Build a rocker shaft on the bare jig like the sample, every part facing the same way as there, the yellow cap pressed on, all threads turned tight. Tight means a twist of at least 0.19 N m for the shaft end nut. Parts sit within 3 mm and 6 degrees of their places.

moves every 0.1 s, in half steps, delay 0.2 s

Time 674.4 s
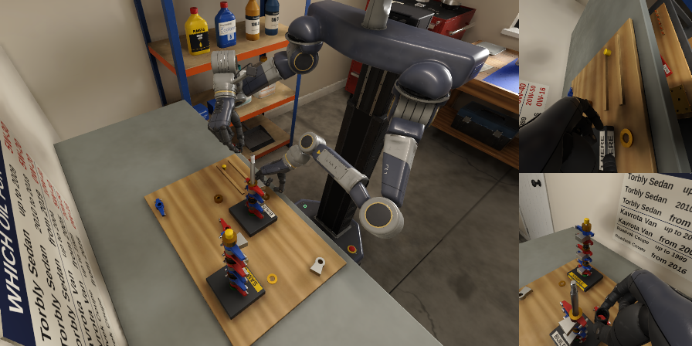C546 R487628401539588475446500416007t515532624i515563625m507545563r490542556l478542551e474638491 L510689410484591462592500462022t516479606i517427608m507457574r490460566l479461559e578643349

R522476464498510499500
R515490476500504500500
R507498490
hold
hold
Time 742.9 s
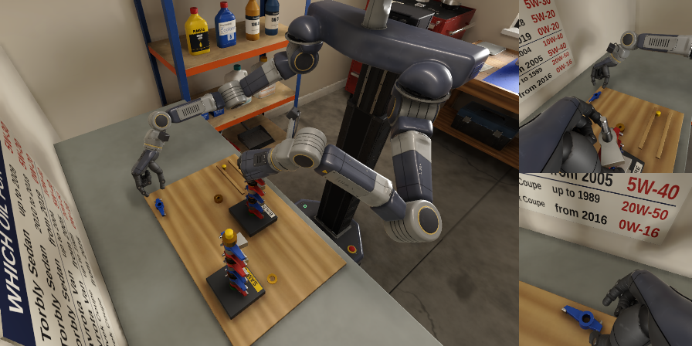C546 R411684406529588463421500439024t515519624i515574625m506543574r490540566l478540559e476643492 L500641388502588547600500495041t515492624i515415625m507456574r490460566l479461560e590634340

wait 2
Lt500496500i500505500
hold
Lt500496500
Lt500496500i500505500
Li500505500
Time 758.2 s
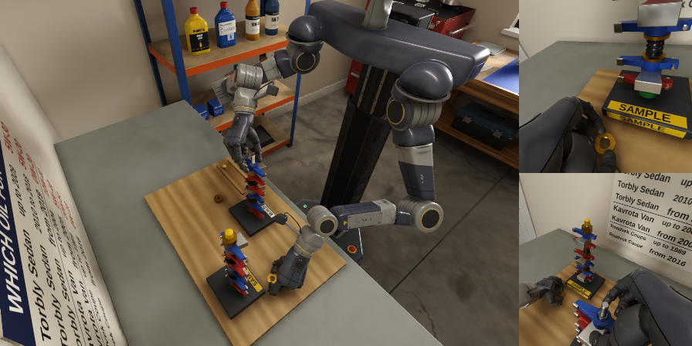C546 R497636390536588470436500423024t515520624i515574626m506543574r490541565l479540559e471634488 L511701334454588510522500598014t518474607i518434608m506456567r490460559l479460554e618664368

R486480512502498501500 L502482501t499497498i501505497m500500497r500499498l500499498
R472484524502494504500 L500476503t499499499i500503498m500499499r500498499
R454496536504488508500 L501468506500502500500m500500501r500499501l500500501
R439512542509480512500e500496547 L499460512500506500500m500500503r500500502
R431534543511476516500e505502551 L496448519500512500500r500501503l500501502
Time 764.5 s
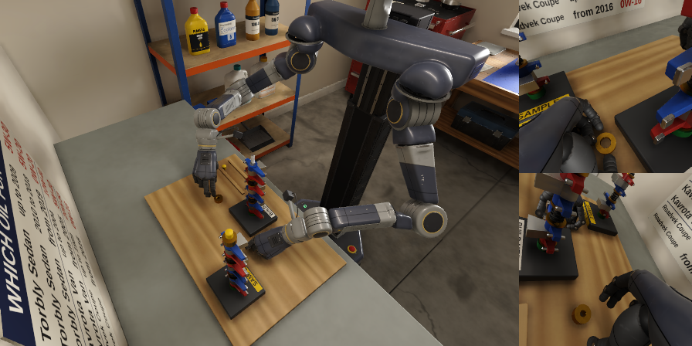C546 R462684409500600500495500400048t515513625i524577626m506576625r490540566l479539560e483648508 L503701366478588542589500546022t517479606i517427607m506457574r490459566l478461559e616660361

Rt500501500m500501500
Rt500501500i500501500 Lt500496500i500505500
Rm500501500 Li500504500
Li500504500
Lt499500500i500500501
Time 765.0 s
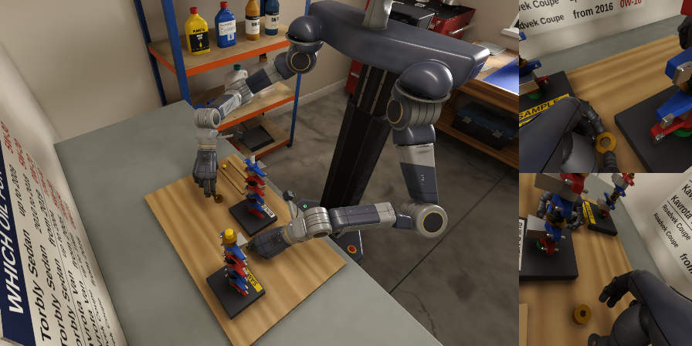C546 R462684409500600500495500400045t515516625i524577626m506577625r490540566l479539560e483648508 L503701366478588542589500546015t518475606i517434607m506457574r490459566l478461559e616660362

Lt499499499i500502499m500500499
L502500501t500497499i501503499m500500497r500500497l501500498
L502496501
L502490501t500496499i501504499m500500497r500500497l501500497
L502482501i500505498m500500497r500500497e498490489
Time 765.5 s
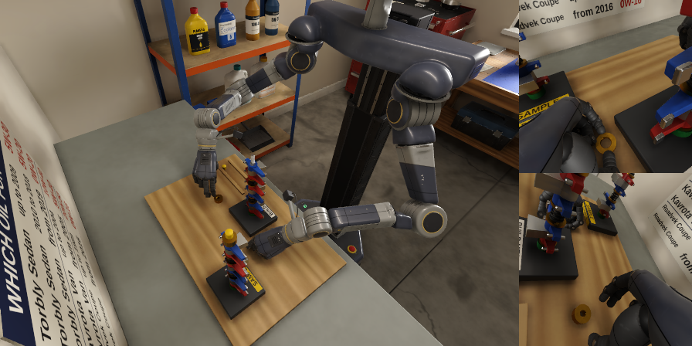C546 R462684409500600500495500400045t515517625i524577626m506577625r490540566l479539560e483648508 L503701366478588542589500546014t517475606i518434608m506457572r490459564l479461558e616660362

L502476501t500499499i500504499m500500497l500500498
L502468501t500498499m500500497r500499498l500499498
L502460501m500499498
L500440503500502500500
L500420503
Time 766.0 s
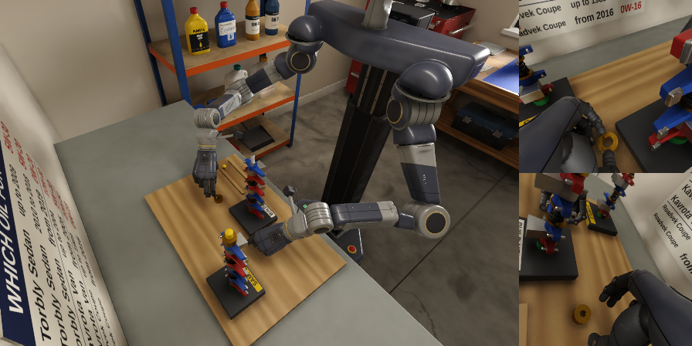C546 R462684409500600500495500400045t515517625i524577626m506577625r490540566l479539560e483648508 L503695366478588542589500546013t517473606i517435608m506457568r490459561l479460555e616659360

L499404504500504500500e484464458
L500394507500504500500e478454452
L497388510500504500500t500499499e473450453
L498388513500506500500e466446455
L495390516t500498499i501505498e463442455
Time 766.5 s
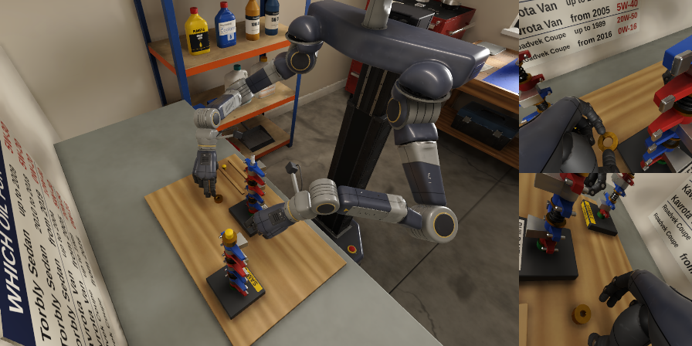C546 R462684409500600500495500400045t515517625i524577626m506577625r490540566l479539560e483648508 L502668367480588542590500544013t517473607i517435608m506456567r490459560l479460554e611648348

L495392521500504500500t500497499m500500499r499499499l500500499e458440459
L493392527500504500500i501506497m500500498r499499498l500499498e452438464
L489396534502504501500t500496498m500500497r500499497e445434470
L485410544502504501500i501506497l500499498
L484428548500504500500t500495497m500499498r500499498
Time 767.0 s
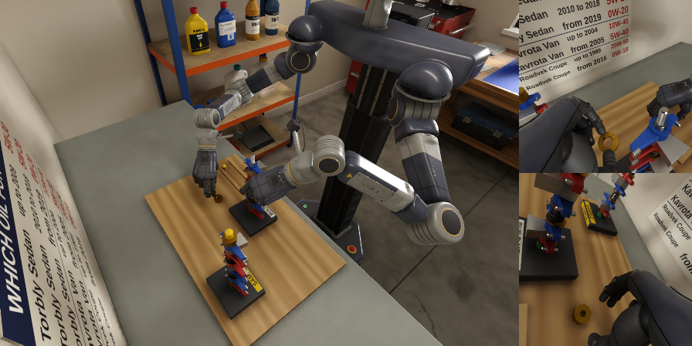C546 R462684409500600500495500400045t515517625i524577626m506577625r490540566l479539560e483648508 L501641372481588543591500540013t517473607i517435608m506456566r490458559l478459553e602635339

L484452545t500496498l500500499
L486476539t500498498i500504498
L492490524t500499499m500501502r500501501l501501501
Lm500501503r500501502l501501502
Lm500501503r500501503
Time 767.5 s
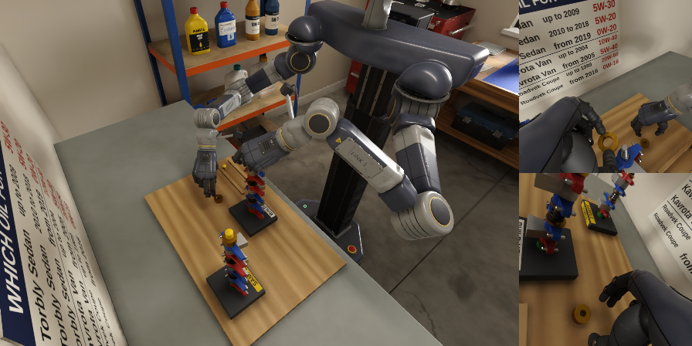C546 R461684409500600500495500400045t515517625i524577626m506577625r490540566l479539560e483648508 L496627384482588543592500538013t517473607i517435608m506455563r490457557l478458551e589622336

Lm500500502l500500502
hold
hold
L505500514
L508500526
L508500526
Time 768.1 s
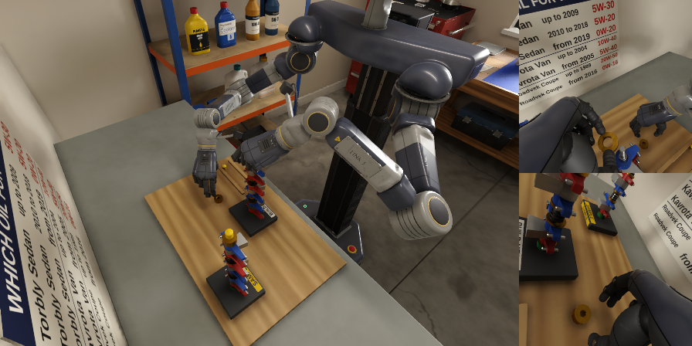C546 R462684409500600500495500400045t515517625i524577626m506577625r490540566l479539560e483648508 L496627384482588543592500539013t518473607i517435608m506456567r490458560l478459554e588622336

L506502519
L504506511e500498500
L504512505
L503518500
L502522501
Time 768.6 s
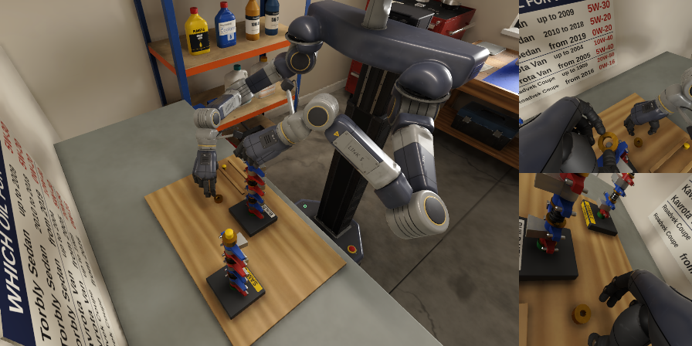C546 R461684409500600500495500400045t515517625i524577626m506577625r490540566l479539560e483648508 L497628389482588543592500539013t518473607i517435608m506456567r490458560l478459554e587622336

L502524501t500498498i500503499m500500501
L502522501
L502516501
L503510500
hold
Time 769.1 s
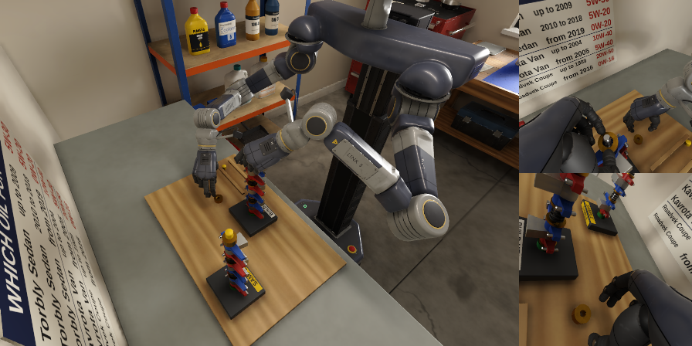C546 R462684409500600500495500400045t515517625i524577626m506577625r490540566l479539560e483648508 L497634389482588543592500538013t518473607i517435608m506456568r490458560l478459554e588626337

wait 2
L502500501
L500500503
L500502503
L502504501
L503504500
